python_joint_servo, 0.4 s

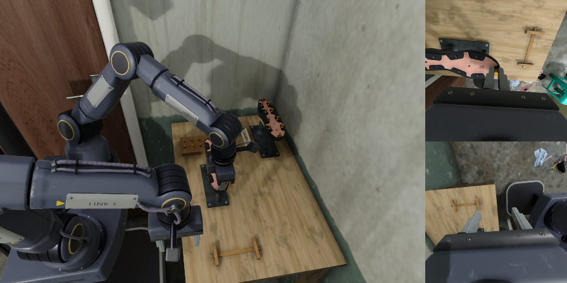R joints -77 6 -77 112 -16 67 96, 356 -258 230, 0 0 -100, -100 0 0, 70. L joints -33 51 3 70 -20 73 44, 495 -68 179, 0 0 -100, 0 -100 0, 8. Torso joints 496. Base. Camera 379 -559 869, 12 70 -71, 99 -16 1
right.servo_j([-1.347, 0.096, -1.350, 1.955, -0.282, 1.178, 1.678])
right.gripper.move(0.070)
left.servo_j([-0.583, 0.888, 0.059, 1.216, -0.347, 1.269, 0.768])
left.gripper.move(0.008)
torso.move(0.496)
base.move(0.000, 0.000, 0.000)

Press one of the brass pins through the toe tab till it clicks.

right.servo_j([-1.339, 0.104, -1.348, 1.952, -0.274, 1.177, 1.670])
left.servo_j([-0.574, 0.911, 0.053, 1.234, -0.350, 1.227, 0.770])
left.gripper.move(0.000)
